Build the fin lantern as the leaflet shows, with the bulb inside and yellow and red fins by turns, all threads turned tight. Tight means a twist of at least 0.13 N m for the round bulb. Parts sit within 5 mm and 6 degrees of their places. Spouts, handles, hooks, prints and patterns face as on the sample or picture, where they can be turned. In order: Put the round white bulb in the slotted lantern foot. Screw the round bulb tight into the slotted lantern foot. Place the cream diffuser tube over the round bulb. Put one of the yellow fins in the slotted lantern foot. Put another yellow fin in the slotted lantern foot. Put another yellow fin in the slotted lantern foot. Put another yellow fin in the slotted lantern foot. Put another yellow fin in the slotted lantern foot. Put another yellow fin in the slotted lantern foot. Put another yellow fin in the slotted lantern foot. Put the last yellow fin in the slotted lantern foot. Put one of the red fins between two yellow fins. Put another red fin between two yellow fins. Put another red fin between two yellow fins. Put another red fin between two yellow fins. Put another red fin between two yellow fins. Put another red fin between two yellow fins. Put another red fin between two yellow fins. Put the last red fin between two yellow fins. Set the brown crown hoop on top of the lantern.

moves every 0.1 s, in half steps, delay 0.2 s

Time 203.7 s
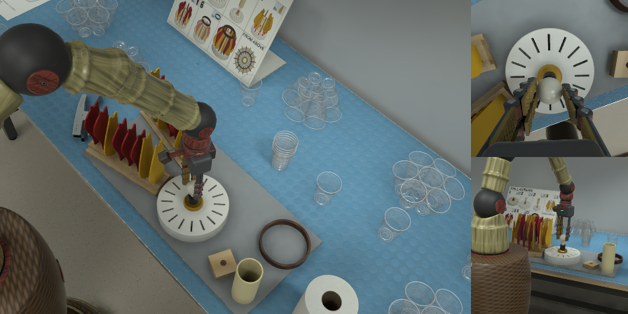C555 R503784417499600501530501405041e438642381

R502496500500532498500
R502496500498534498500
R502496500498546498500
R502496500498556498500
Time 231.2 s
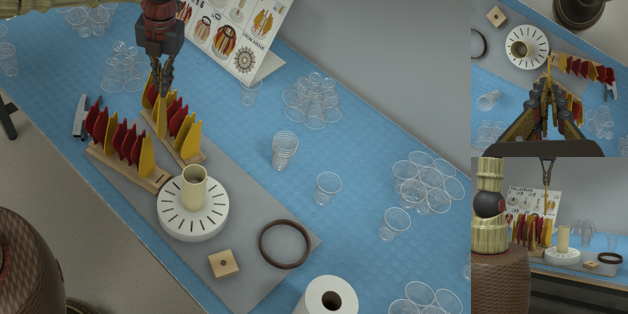C555 R483710438500600500401500516003e406619371

R546496486500394500500
R546496486500394500500
R546498486500392500500
R548496485502392500500
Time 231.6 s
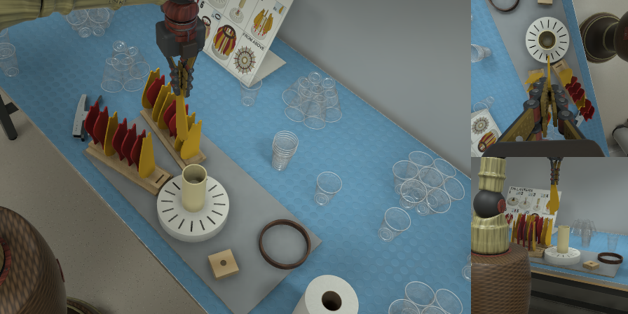C555 R494709436499600500422499438003e414622373

R548498485502394500500
R548496487502394500500
R546502488500394498500
R546506488500392498500
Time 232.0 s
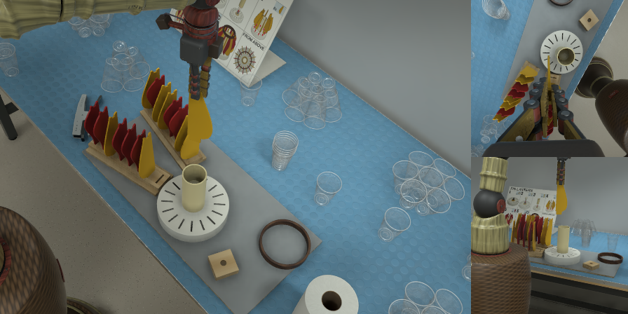C555 R504709433500600500484500401003e420624375

R544526486500398500500
R538556487500410500500
R528590490500434500500
R513614493
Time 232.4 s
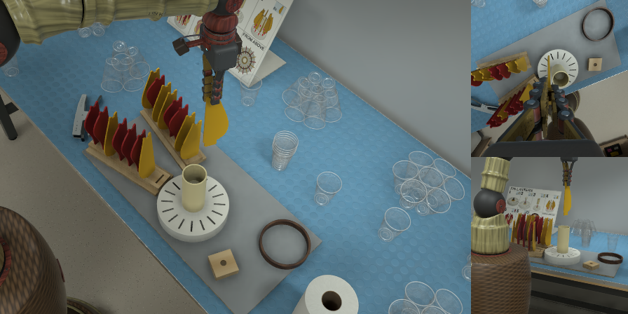C555 R514713432500600500553500415003e427628377

R501624496502490498500
R493628495
R493618495
R495604495
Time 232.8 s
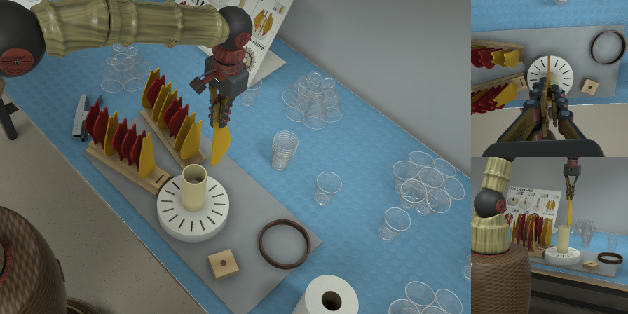C555 R517736431500600500570500429003e433633380

R497580497
R499554496
R500528498
R497510497
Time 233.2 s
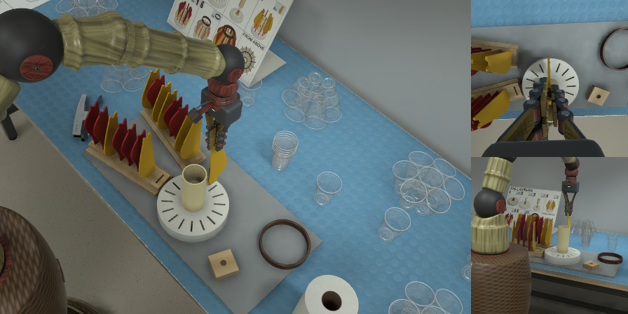C555 R516755431500600500570500428003e436638382

hold
hold
hold
hold
